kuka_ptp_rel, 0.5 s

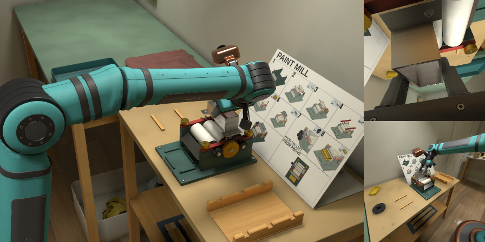R joints -16 6 96 41 79 -95, 659 319 149, -13 63 -76, -98 -21 0, 45. Camera 280 -737 844, 20 81 -55, 97 -23 1

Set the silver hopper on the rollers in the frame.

PTP_REL {A1 0.11, A2 0.28, A3 1.76, A4 0.28, A5 -1.46, A6 -1.46}
GRIP(34.5)
